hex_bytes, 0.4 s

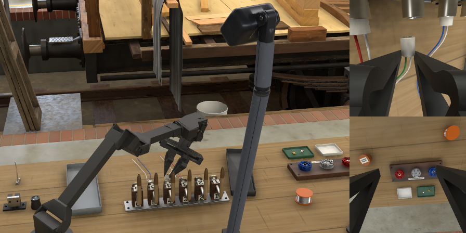R 582 658 1501, 1 100 -3, -99 0 -15, 66. L -17 931 1522, -49 85 -19, -86 -50 -4, 15. Camera 981, 0 43 90, 100 -1 0

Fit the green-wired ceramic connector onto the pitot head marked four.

80080080080080080000082680D8047FC80E7F7D57
